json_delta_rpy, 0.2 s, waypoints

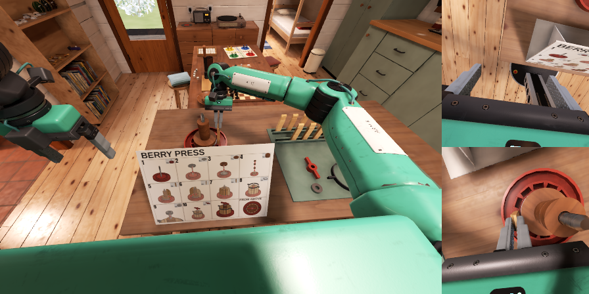R 613 -30 157, -34 5 -94, 13 99 1, 7. L 349 299 336, 0 -1 -100, 1 -100 0, 110. Base. Camera 130 -4 617, 61 -5 -79, -8 -100 0

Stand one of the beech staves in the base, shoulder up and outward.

{"right": {"position": {"x": 0.1, "y": 0.1, "z": -7.9}, "grip": 0.00}, "left": {"position": {"x": 0.1, "y": 0.3, "z": -0.1}, "rotation": {"roll": 0.1, "pitch": 0.0, "yaw": 0.0}}}
